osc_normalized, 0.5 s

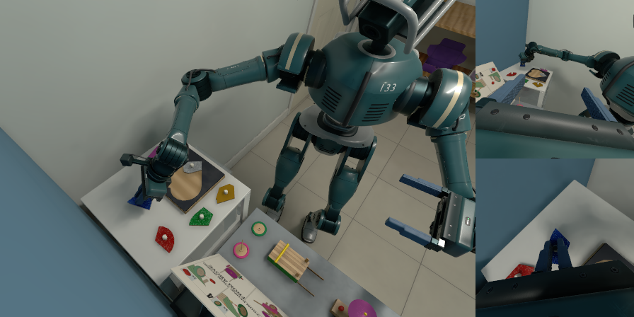R 596 -470 953, 38 -45 -81, -76 -65 0, 12. L 435 135 1155, -15 -99 -7, -99 15 4, 110. Base. Camera 814 -81 1619, -56 -23 -79, -42 91 3

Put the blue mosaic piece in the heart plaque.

[-0.205, 0.124, 0.003, 0.006, 0.004, 0.582, 1.00, 0.000, 0.000, 0.000, 0.000, 0.000, 0.000, -1.00, 0.000, 0.000, 0.000]
